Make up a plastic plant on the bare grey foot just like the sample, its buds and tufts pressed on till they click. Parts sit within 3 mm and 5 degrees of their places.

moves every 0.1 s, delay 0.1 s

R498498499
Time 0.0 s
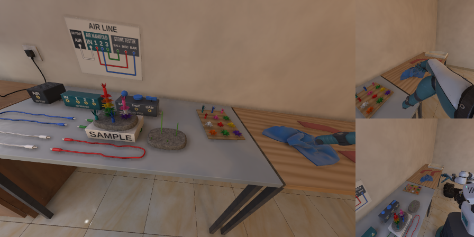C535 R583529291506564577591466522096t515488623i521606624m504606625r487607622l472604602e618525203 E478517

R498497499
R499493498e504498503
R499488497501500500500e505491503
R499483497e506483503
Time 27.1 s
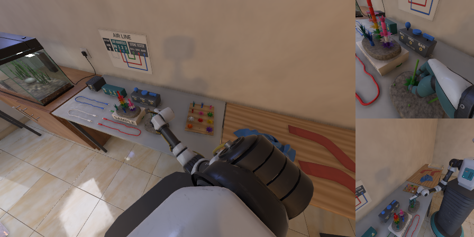C552 R459670379454589496491500600011t515528625i515564626m506544568r490541561l478540555e522636286 E460551

R499499499i500502500m500500502r500500502l500500502
Rm500500502r500500502l500500502
R501495499t500493500i500507500m500500502
R505489499m500500502r500500502
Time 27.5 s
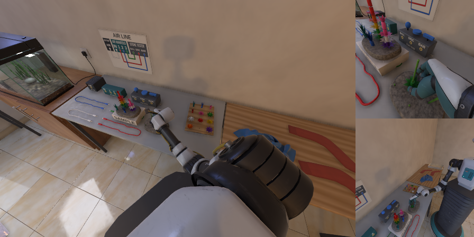C552 R458670379454589496491500600017t515525624i515569626m506544571r490541563l478540558e522636286 E460551

R510477501500504500500m500500502
R515464502499509500500r500499501l501499501
R524455500500515500500m500500502r500499501
R534455495500519500500
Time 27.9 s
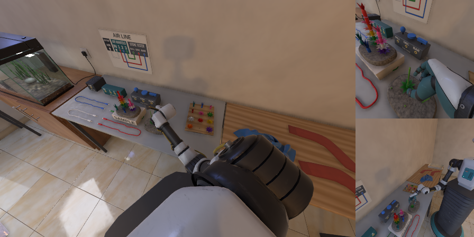C552 R463661380453588499498500600026t515518624i515576626m506544573r490541565l479540559e524636286 E460551

R545463490500521500500
R551474485500521500500
R556487482500521500500
R557496480499521500500
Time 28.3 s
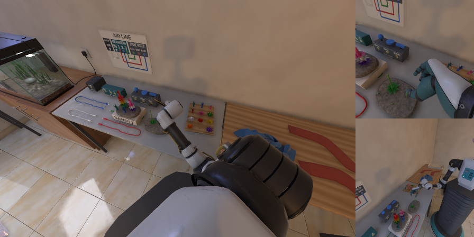C552 R480648376455588512525500597027t515518624i515576626m506544575r490540566l479539559e533637283 E460551

R558504480499521499500
R558509480500521499500
R559513482500521499500
R559514484500521500500
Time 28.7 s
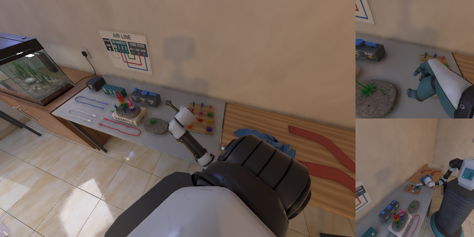C552 R503650370460588524551500586027t515518624i515576626m506544575r490540566l479539559e552636276 E460551

R559514487500521500500
R559514489500521500500
R558513490500521500500
R558512489500520500500
